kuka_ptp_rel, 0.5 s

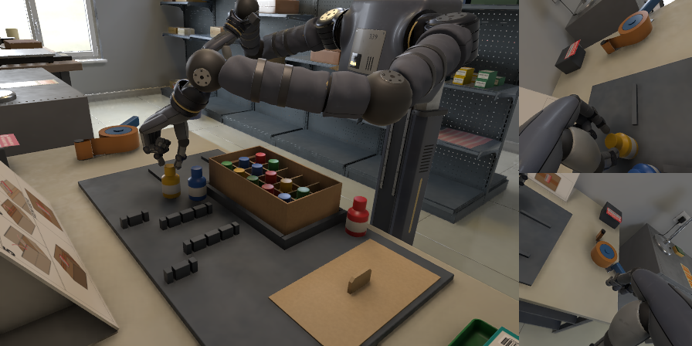R joints 56 58 -38 130 57 -98 54, 472 -246 191, 0 0 -100, 100 0 0, 96, tips 15 -12 123, 21 106 124, 4 106 125, -13 107 122, -28 104 102. L joints 73 26 -64 62 78 -62 -17, 699 127 90, 0 0 -100, -70 72 0, 12, tips 15 -28 124, 15 -66 125, 6 -43 74, -10 -40 66, -22 -39 60. Torso joints 632. Base. Camera 824 847 386, -38 -83 -41, -91 41 3

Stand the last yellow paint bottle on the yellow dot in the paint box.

L: PTP_REL {A1 -0.54, A2 -0.02, A3 0.00, A4 -0.02, A5 -0.21, A6 0.45, A7 -0.13}
L: GRIP(8.4)
L: SET_thumb({thumb_x -0.5, thumb_y -1.5, thumb_z 0.1})
L: SET_index({index_x 0.1, index_y 3.0, index_z 0.2})
